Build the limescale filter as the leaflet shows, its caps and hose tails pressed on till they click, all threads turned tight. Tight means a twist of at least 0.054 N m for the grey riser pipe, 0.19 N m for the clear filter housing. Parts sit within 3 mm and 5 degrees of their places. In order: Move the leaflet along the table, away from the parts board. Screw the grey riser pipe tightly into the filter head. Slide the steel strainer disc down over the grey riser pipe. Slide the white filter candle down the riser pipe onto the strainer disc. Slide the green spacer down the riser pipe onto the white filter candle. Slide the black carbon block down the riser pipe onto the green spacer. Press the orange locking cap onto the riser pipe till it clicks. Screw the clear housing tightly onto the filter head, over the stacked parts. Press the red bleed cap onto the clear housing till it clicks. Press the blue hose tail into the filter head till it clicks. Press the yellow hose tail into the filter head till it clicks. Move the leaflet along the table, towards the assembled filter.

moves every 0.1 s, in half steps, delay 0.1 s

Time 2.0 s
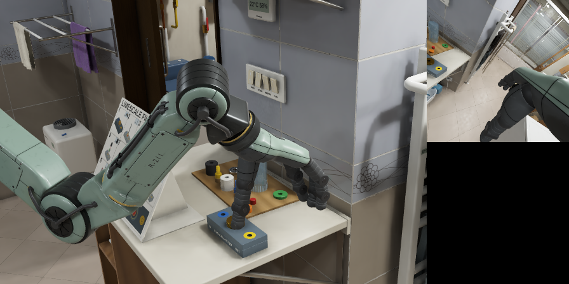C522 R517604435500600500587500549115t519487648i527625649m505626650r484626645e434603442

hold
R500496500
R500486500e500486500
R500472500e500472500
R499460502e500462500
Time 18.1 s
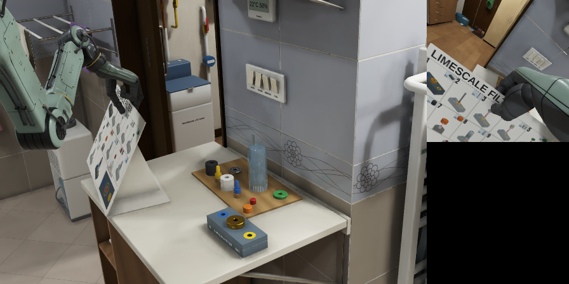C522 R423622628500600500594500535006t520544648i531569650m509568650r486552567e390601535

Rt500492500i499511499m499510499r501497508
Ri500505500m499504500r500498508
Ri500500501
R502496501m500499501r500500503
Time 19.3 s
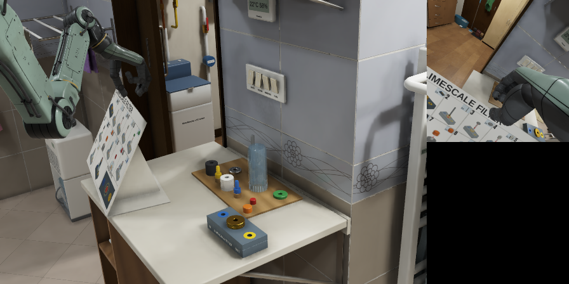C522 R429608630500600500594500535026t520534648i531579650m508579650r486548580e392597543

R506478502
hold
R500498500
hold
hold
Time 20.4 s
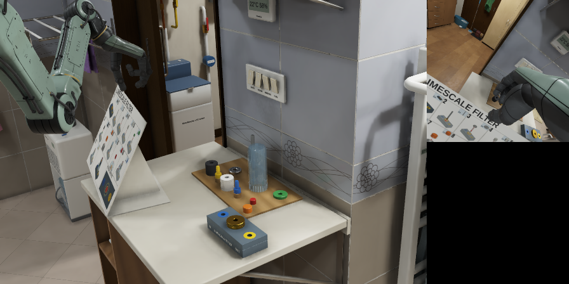C522 R430604631500600500594500535039t519522651i529595654m507566639r486548580e393595546

Rm501498470
Ri497508497m501499490
Rm501501494
hold
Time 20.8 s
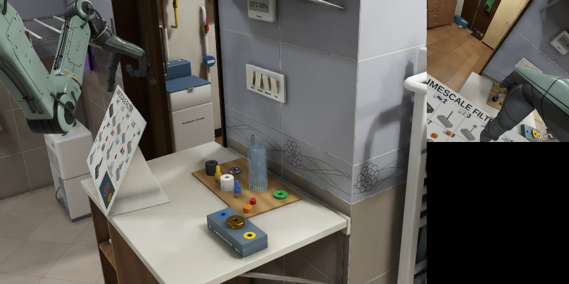C522 R430604631500600500594500535080t520488648i521623649m507552593r486548580e393595546

Rm500501498
hold
hold
R524506482t500506501i500499500
R551514467500502500500t500510501i500496500
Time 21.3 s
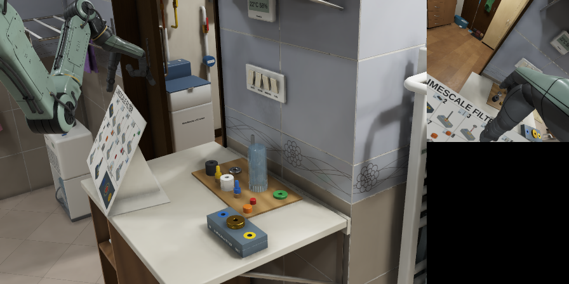C522 R430604631500600500594500535081t520487647i520621650m508552590r486548580e393595546

R572520452500504500500t500512501i500494500
R582522444500504500500t499511501i499494499
R586522442500504500500t499511500
R585524441500506500500t500511500
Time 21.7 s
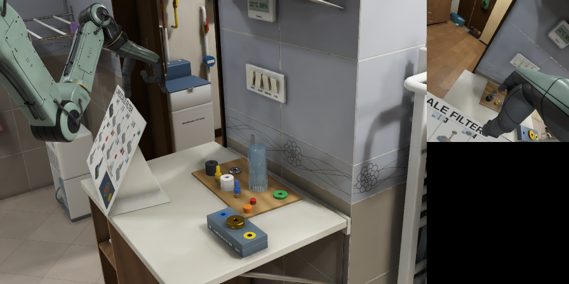C522 R444608621500600500594500533063t520500649i520611652m508552590r486548580e398598538

R585524441t500511500i500498499
R585524444498504499500t500510500i500494500
R586524442498506499500t500510500i500491500
R586522442501506498500t500509500i500490500
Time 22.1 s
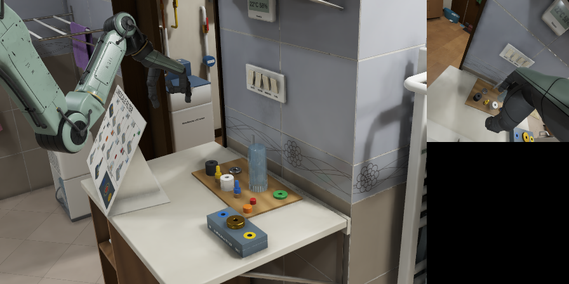C522 R463613609499600500595501530047t519513649i519606650m508552590r486548580e404601530

R586522442501506498500t500509500i500490500
R585524441t500509500i500490500
R584524443498504499500t500509500i500490500
R585524444501506498500t500509500i500489500
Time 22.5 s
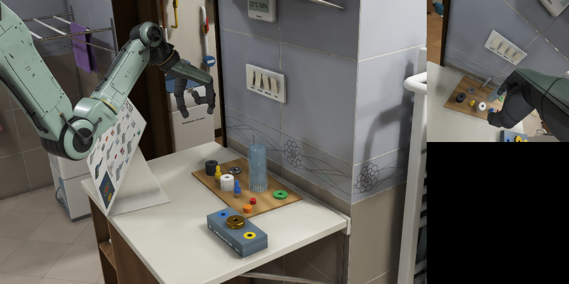C522 R482618596499600500596501527030t519524649i519594650m508552590r486548580e409602524

R588522443501506498500t500503500i501489500
R586522442t501503500i501493500
R584522443499504497500i500497499
R580522445499506497500t501507498i501493498m500500499r500500499
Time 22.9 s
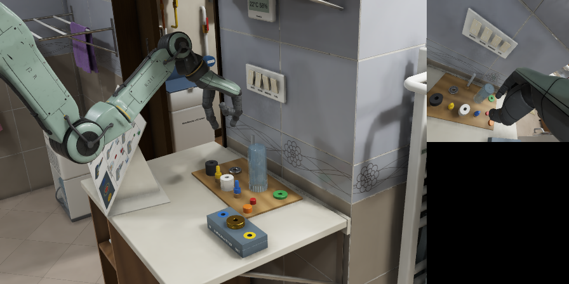C522 R501623583499600500597501523016t519531649i520581651m508552590r486548580e416602519

R566518455t500502500i500498500m500501500r501500500
R550512468501502498500t500504499i501495499m500500499r500500499
R525506483501502498500t500508498i501492498m500500496r500500497
R506502494t499498500i499501500m500500501r500500501
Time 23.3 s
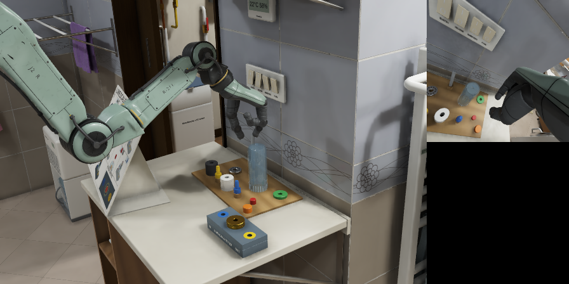C522 R515627574499600500598501521011t520535648i521578650m508553589r487548579e422601517

Rm500500502r500500501
Ri499506502r500500502
hold
hold
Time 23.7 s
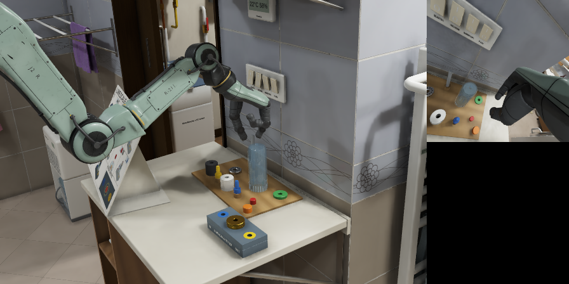C522 R517628572500600500598500520012t519534648i520578650m508552590r487548579e422601516

hold
R500506526496490495500
R496512553494478491500
R495514562493472488500
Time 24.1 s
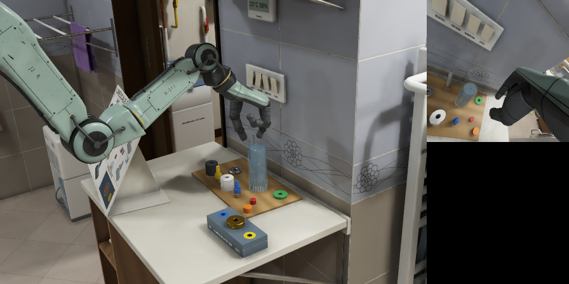C522 R517628573500600500598500521013t519534648i520579650m508552590r487548580e422601517

R496514557494470487500
R495512552495470485500
R495508547496470485500
R495508540496470485500
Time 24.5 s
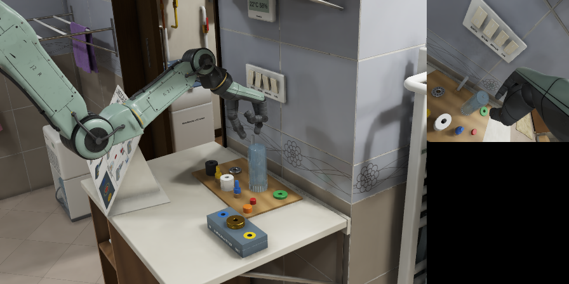C522 R516631586510599495591493542013t519534648i520579650m508552590r487548580e420600520

R495508537496468485500
R495510537494468487500
R496510536494470487500
R497510534494470487500
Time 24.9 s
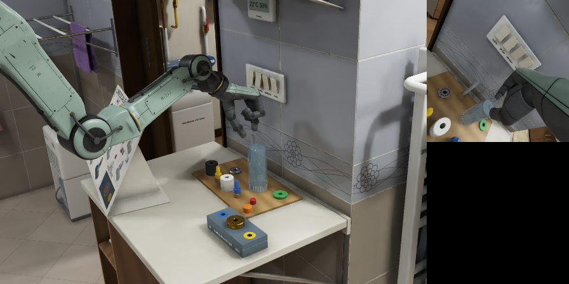C522 R516633596523597495575485564013t519534648i520579650m508552590r487548580e419600521

R495510533494470487500
R496508531494470487500
R496510528494468487500
R496512528496468485500
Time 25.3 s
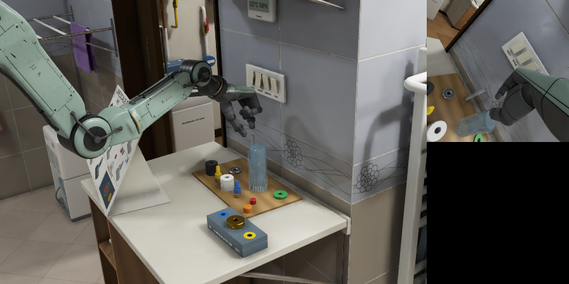C522 R516635602533594496559483579013t519534648i520579650m508552590r487548580e419600522

R497512527496470485500
R498512525494470487500
R499512523494470487500
R500512522494470487500
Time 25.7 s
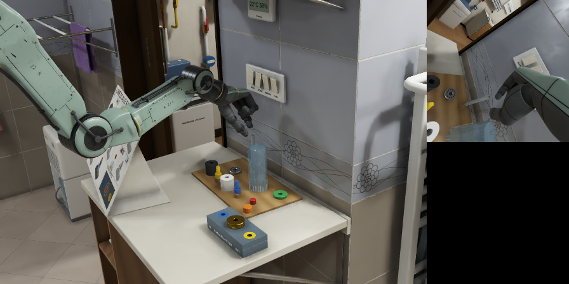C522 R515638609545589501534482592013t519534648i520579650m508552590r487548580e420600522

R500514519494468487500
R501514517494468487500
R501514517494470487500
R500512514495474489500
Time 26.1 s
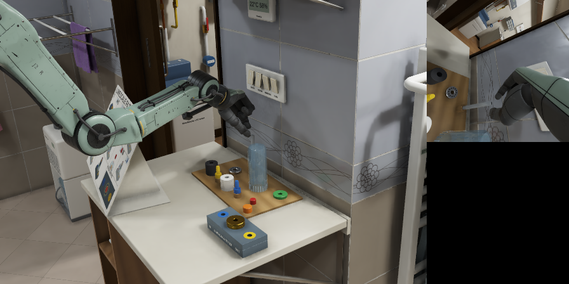C522 R515640614552585508512484598013t519533648i520579650m508552590r487548580e422599523

R501512510496478492500
R501506506497486493500
hold
hold
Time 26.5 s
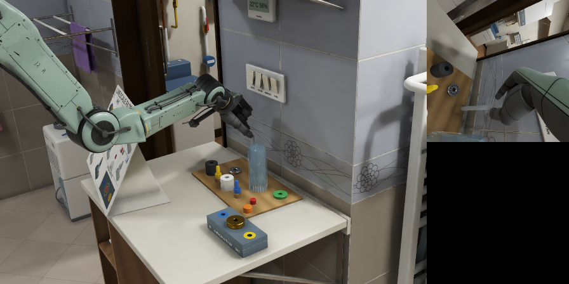C522 R516642617556581514493487599013t519533648i520579650m508552590r487548580e424598524

hold
hold
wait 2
R507512500
R516526501
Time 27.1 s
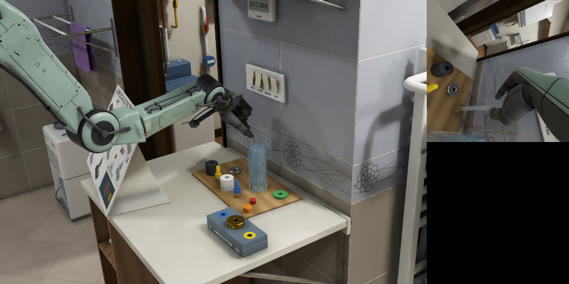C522 R516643617557581515492487599013t519534648i520579650m508552590r487548580e424598524

R517530499
R513528499
R507524500
R503518499
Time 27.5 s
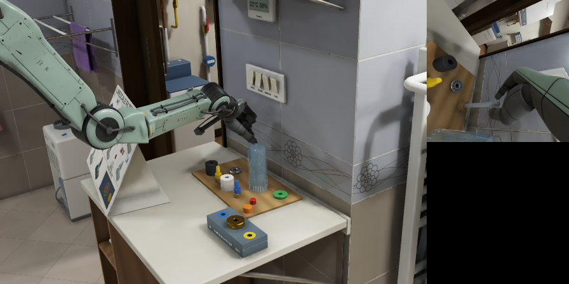C522 R519649617557581515492487599013t519533648i520579650m508552590r487548580e426596525

hold
hold
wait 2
Rt500503501i500495500
Rt501505501i501494500
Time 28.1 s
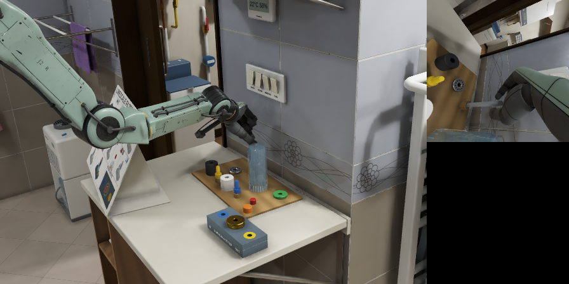C522 R519651617557581515492487599013t519533648i520579650m508552590r487548580e427596525

Ri501494500
Rt500506500i501494500
Rt500506500i501494500
Rt500506500i501494500
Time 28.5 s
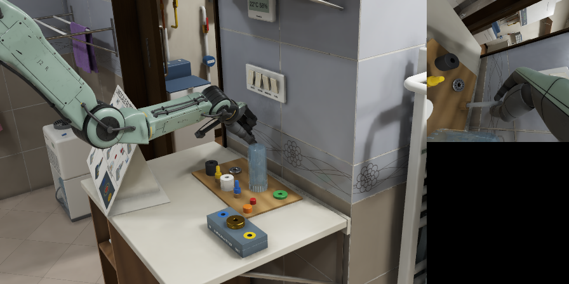C522 R519651617557581515492487599004t520539649i521572651m508552590r487548580e427596525

hold
Rt501506498i501493498m500500499r500500499
Rt501512495i501488495m500500496r500500497
R500502500t501516494i502484494r500500496
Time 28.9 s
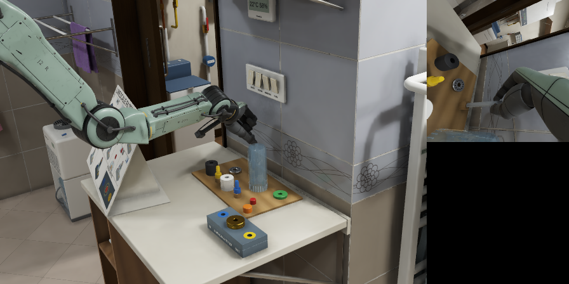C522 R519650617557581515492487599000t519542650i522569651m508552590r487548580e427596525

Rm500500496r500500496
Rt502516495m500500496r500500496
Ri503484494m500500496r500500497
Rm500500496r500500497
